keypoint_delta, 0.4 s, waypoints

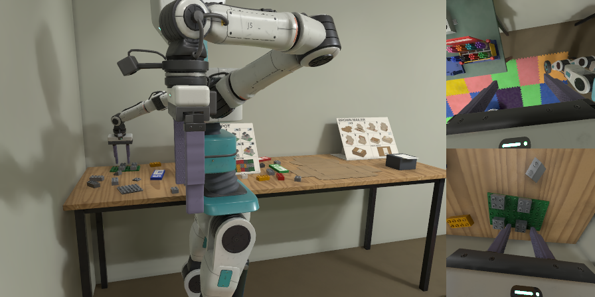R -582 434 1750, -4 97 25, -98 0 -18, 53. L -57 166 481, 0 100 0, -25 0 97, 128. Base. Camera 1257, 0 20 98, 100 -1 0

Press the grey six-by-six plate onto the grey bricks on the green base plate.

R498473419574503473447502508 L500500500 B500500500
